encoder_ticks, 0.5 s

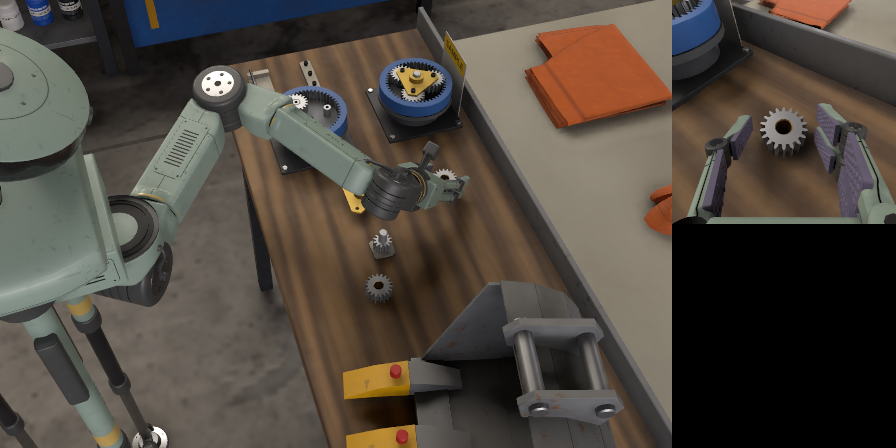R joints -54 100 90 116 136 90 -95, 836 73 29, 70 43 -57, 52 -85 0, 66. Torso joints 571. Base. Camera 285 -807 1181, 22 58 -79, 94 -35 0
1433,3183,3071,3368,3598,3077,964,66,571,0,0,2048

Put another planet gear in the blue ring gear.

1435,3184,3070,3367,3597,3081,961,26,571,0,0,2048
